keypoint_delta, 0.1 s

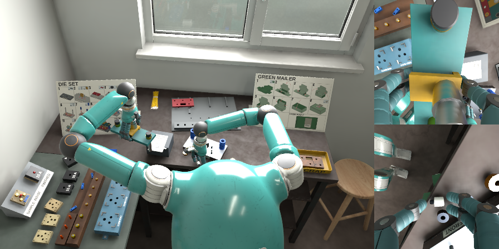R 70 1208 976, 0 100 -1, -43 0 90, 31, tips 0 -25 145, 12 24 146, -12 23 146. L -238 990 976, 0 100 0, 44 0 90, 65, tips 0 41 145, 12 -41 146, -12 -41 146. Base. Camera 1979, 1 69 72, 100 -1 0

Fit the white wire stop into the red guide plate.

R500505500502500496498500504t500500500i500500500m500500500 L501495499493500488506500514t500453481i500540489m500541488 B500500500
